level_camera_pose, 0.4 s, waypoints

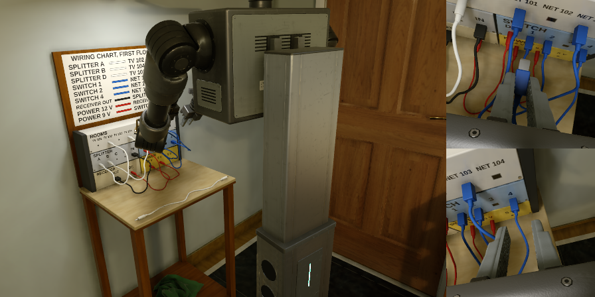R -189 427 1513, -47 73 49, 73 1 68, 27. L -289 413 1407, -37 86 36, 70 1 72, 15. Base. Camera 656, -1 35 94, 100 3 0
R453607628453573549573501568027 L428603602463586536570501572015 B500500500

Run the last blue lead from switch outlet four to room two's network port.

R463607635470582549587502550027 L426608614464587534569500572000
